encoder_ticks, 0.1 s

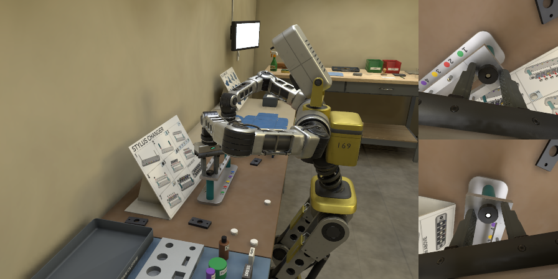R joints 109 37 -107 109 103 -80 134, 410 -127 129, 0 0 -100, -91 -41 0, 40. L joints 106 47 -103 112 -80 85 -167, 409 183 130, 0 0 -100, 76 65 0, 39. Torso joints 402. Base. Camera 87 1332 707, 26 -90 -35, -96 -27 0
3292,2466,827,3285,3222,1137,3576,40,3257,2588,871,3318,1133,3014,144,39,402,0,0,2048

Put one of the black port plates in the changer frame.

3298,2467,832,3284,3229,1130,3573,40,3258,2587,869,3318,1134,3013,221,44,402,0,0,2048
